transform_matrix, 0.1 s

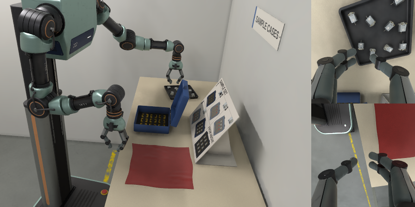R 354 -235 127, 0 0 -100, 100 1 0, 23, tips 0 -21 145, 12 20 147, -12 20 147. L 480 573 102, 0 0 -100, 100 9 0, 28, tips 0 23 146, 12 -22 147, -12 -22 147. Base. Camera 686 -1131 845, -16 87 -47, 98 21 5
right matrix: -0.006 1.000 -0.002 0.354 1.000 0.006 0.001 -0.235 0.001 -0.002 -1.000 0.127; gripper: 0.023; thumb: 0.000 -0.021 0.145; index: 0.012 0.020 0.147; middle: -0.012 0.020 0.147
left matrix: -0.091 0.996 -0.005 0.480 0.996 0.091 0.003 0.573 0.003 -0.004 -1.000 0.102; gripper: 0.028; thumb: 0.000 0.023 0.146; index: 0.012 -0.022 0.147; middle: -0.012 -0.022 0.147
base: 0.000 0.000 0.000

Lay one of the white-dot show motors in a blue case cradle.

right matrix: -0.006 1.000 -0.002 0.355 1.000 0.006 0.001 -0.235 0.001 -0.002 -1.000 0.127; thumb: 0.000 -0.021 0.146
left matrix: -0.100 0.995 -0.001 0.480 0.995 0.100 -0.002 0.573 -0.002 -0.002 -1.000 0.074
